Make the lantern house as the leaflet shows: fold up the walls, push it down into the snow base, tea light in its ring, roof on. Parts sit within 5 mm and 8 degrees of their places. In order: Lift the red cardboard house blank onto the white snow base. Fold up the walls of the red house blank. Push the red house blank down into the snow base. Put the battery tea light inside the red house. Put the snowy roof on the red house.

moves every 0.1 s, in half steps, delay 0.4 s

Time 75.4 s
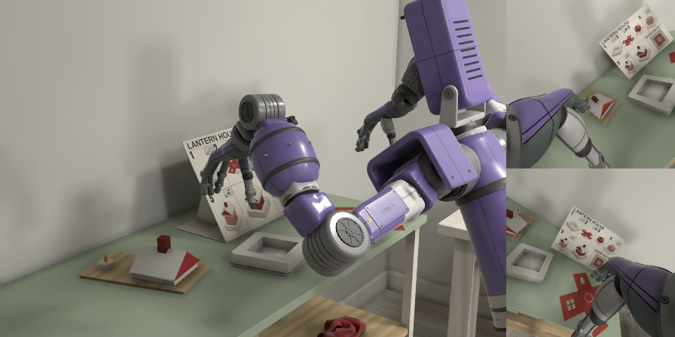C516 R578615679500600500432500573096t515488623i521606624m504606625r487607622e637569723 L487617596500600500568500427096t515512623i521394624m504394625r487393622e534619534

hold
Lm500502500
Li498500500m500519499r500511501
Li496500500m500544485r500542494
Li495500500m502554462r502563467
Lm502539457r503549448
Li498500500m502516470r502521457
Lr501502478
Lm500501494r500500492
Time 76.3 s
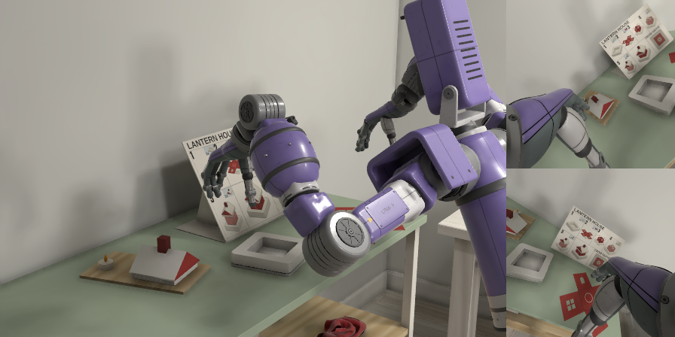C516 R578615679500600500432500573096t515488623i521606624m504606625r487607622e637569723 L487617596500600500568500427085t515512623i518395624m504430616r487425619e534619534

Lm500500496
B499498499
B497493497
B495486494
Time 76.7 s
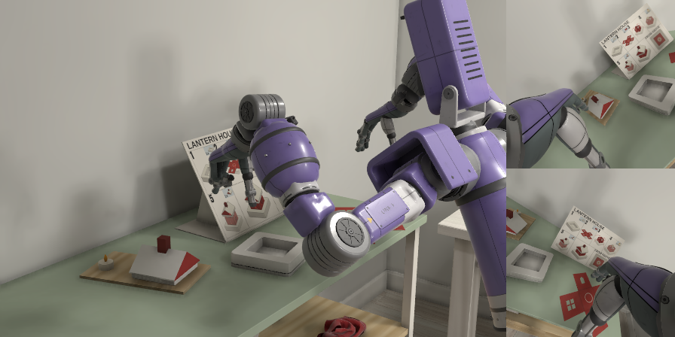C516 R578615679500600500432500573096t515488623i521606624m504606625r487607622e637569723 L487617596500600500568500427072t515512623i515395624m506456578r490460568e534619534

B492480492
B490474489
B488470487
B487467486
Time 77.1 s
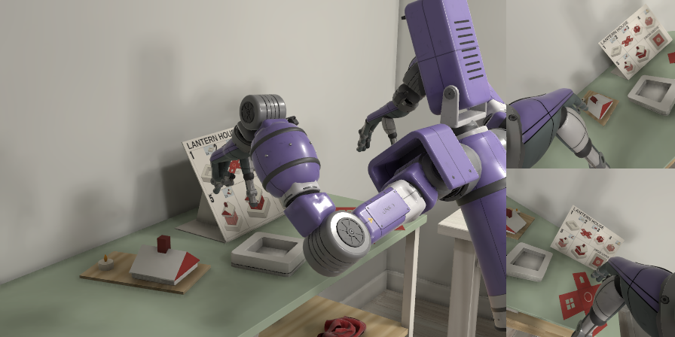C516 R580615679500600500433500574096t515488623i521606624m504606625r487607622e639569724 L489617597500600500568500426072t515512623i515394624m506456575r490460566e535619535

B486466486
B486465485
B486466485
B488470487
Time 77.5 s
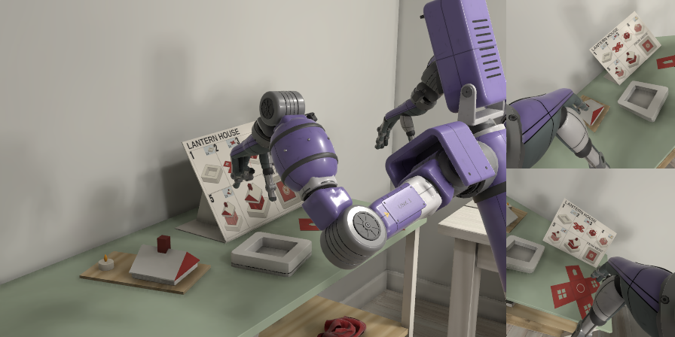C516 R592615685500600500435500576096t515488623i521606624m504606625r487607622e652569727 L498617605500600500565500424072t515512623i515394624m506456575r490460566e543619542

B489474489
B492480492
B494486494
B497492496
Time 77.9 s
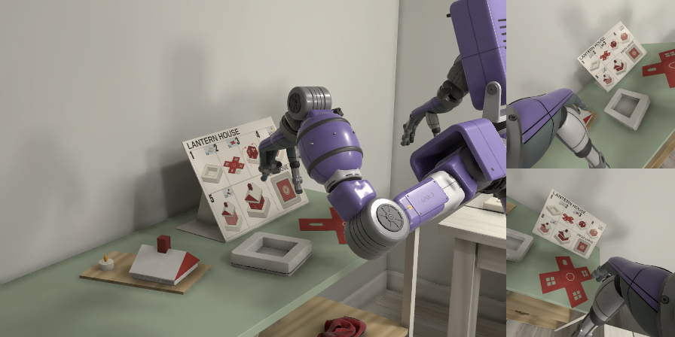C516 R612615693500600500438500579096t515488623i521606624m504606625r487607622e672569732 L515617618500600500562500421072t515512623i515394624m506456575r490460566e555619552

hold
hold
hold
hold
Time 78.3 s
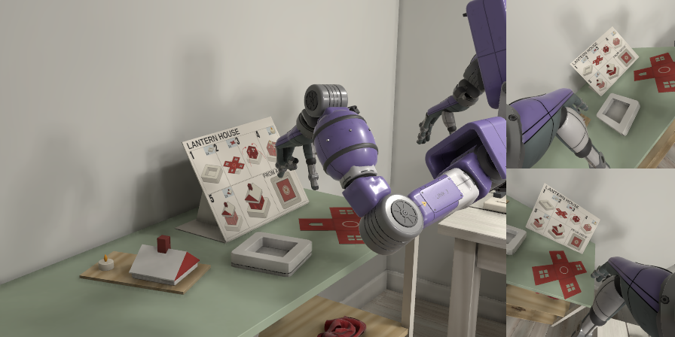C516 R622615696500600500440500580096t515488623i521606624m504606625r487607622e685569734 L523617624500600500560500420072t515512623i515394624m506456575r490460566e562619557

hold
hold
Le497508504
Le492516513
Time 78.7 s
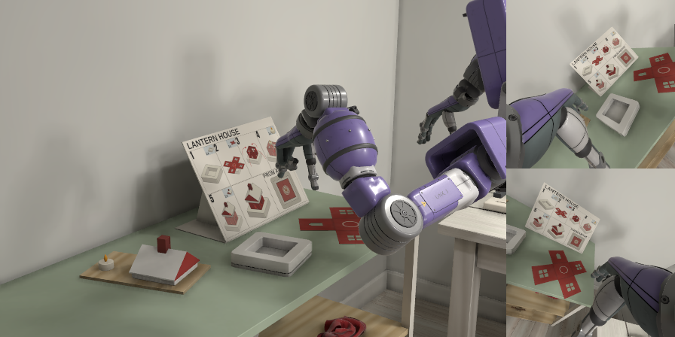C516 R622615696500600500440500580096t515488623i521606624m504606625r487607622e685569734 L523617624500600500560500420072t515512623i515394624m506456575r490460566e563619558

Le489518516
Le489516516
Le489518518
Le489518520
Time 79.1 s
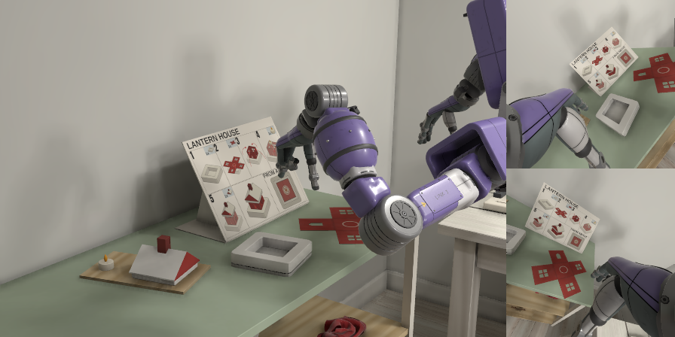C516 R622615697500600500440500580096t515488623i521606624m504606625r487607622e685570734 L523617624500600500560500420072t515512623i515394624m506456575r490460566e563620558

Le491518517
Le491516517
Le488518522
L500502502t500498500i500501500e488520526
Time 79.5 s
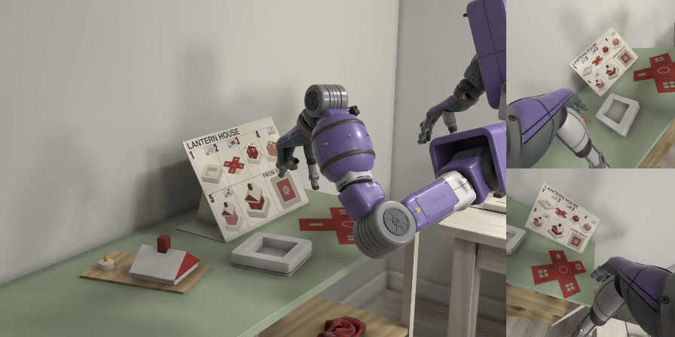C516 R622615697500600500440500580096t515488623i521606624m504606625r487607622e685570734 L523617624500600500560500420072t515512623i515394624m506456575r490460566e560624562

L497526516500502500500t500493502i500507502e494528521
L494556536500504500500t500488501i500512501
L493580554500506500500t500487500i500515497
L495586564500506500500t500489496i500512494
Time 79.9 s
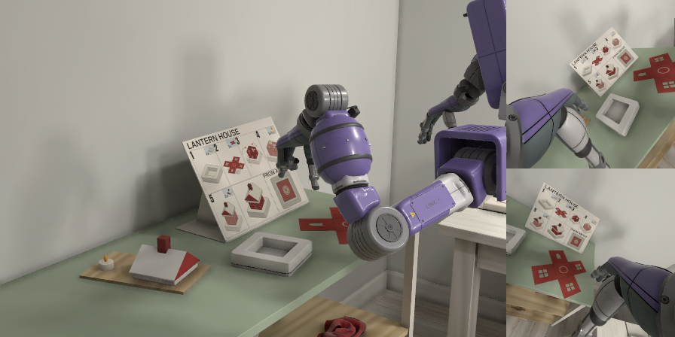C516 R622615697500600500440500580096t515488623i521606624m504606625r487607622e685570734 L523617624500600500560500420072t515512623i515394624m506456575r490460566e558627566

L502586573500508500500t500491491i500511486
L507582580502510500500t501488484i501511486
L512574585502512500500t501490486i501510490
L516566590502512500500t501489491i501508496
